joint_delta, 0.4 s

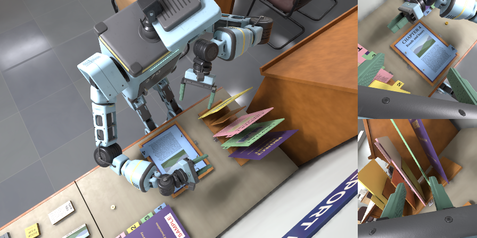R joints 53 36 -30 87 -61 58 -34, 555 -140 185, 22 97 -15, 75 -26 -61, 42. L joints 121 23 -72 123 -94 77 36, 375 -43 379, 30 -51 -81, -91 -41 -8, 110. Torso joints 459. Base. Camera 672 -401 1195, -32 28 -90, 69 72 -2

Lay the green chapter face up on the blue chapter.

R558376507380507540314496 B500500500
